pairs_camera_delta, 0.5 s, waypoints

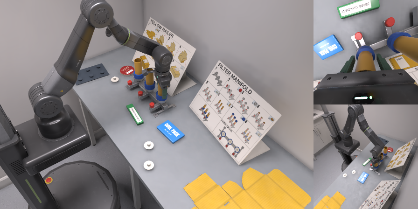R 27 -66 1432, 0 70 72, -31 -68 66, 66. Base. Camera 1087, 0 -70 -71

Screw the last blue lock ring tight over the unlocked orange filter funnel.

position x=+0 y=+0 z=+0 rotation rx=-0.1 ry=-0.2 rz=+0.0 grip=-8 | base forward=+0 left=+0 turn_left=+0.0
